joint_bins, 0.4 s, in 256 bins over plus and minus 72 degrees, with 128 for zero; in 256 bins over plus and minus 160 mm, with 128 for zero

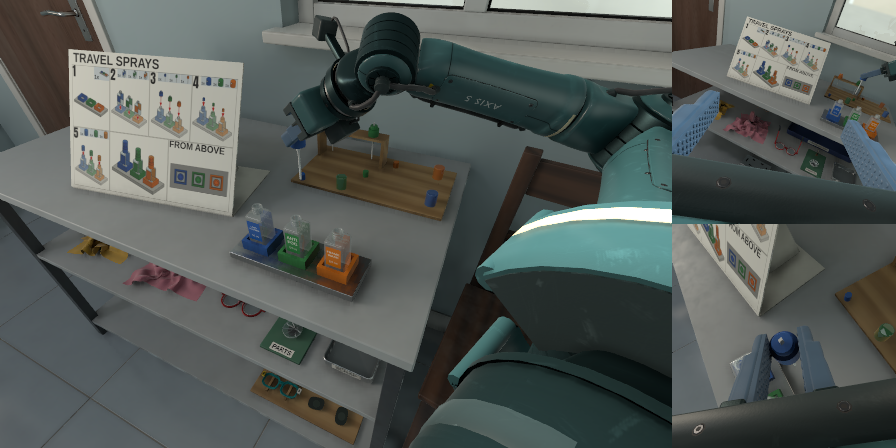R joints 85 81 -68 124 -112 66 41, 496 -330 209, 75 7 -66, 10 -99 0, 25. L joints 5 34 54 134 -73 83 -16, 342 312 284, 71 -70 -7, -70 -71 3, 110. Torso joints 254. Base. Head -41 40. Camera 93 -56 431, 58 -50 -64, -66 -75 0

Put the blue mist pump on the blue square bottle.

132 119 123 145 117 139 152 3 128 128 128 128 128 128 128 255 128 128 128 128 128 128
